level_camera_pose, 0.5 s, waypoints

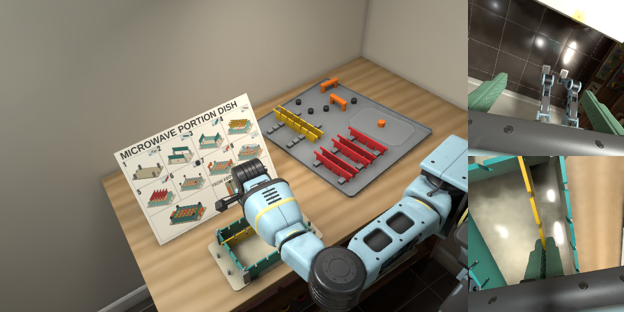R -47 860 586, 0 100 0, -50 0 86, 3. L 423 658 -24, 0 100 0, -64 0 77, 110. Base. Camera 905, -9 70 71, 99 13 0
R488715397500600500450500586003 L606664244500600500436500577110 B500500500

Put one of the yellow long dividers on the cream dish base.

R488716397500600500450500586001
